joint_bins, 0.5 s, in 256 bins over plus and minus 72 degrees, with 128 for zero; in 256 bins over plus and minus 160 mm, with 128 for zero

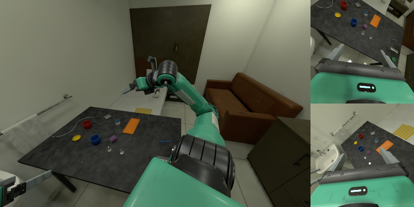R joints -4 71 51 142 -107 91 53, 426 -443 554, 85 -4 -53, -19 -95 -23, 110. L joints 54 29 -48 123 -120 77 24, 530 -8 392, 36 -66 -66, -81 -58 13, 110. Torso joints 722. Base. Camera 97 -81 775, 42 -73 -53, -87 -50 0

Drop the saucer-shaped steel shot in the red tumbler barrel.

128 127 129 128 128 129 127 255 128 128 128 129 128 128 129 255 128 235 162 128
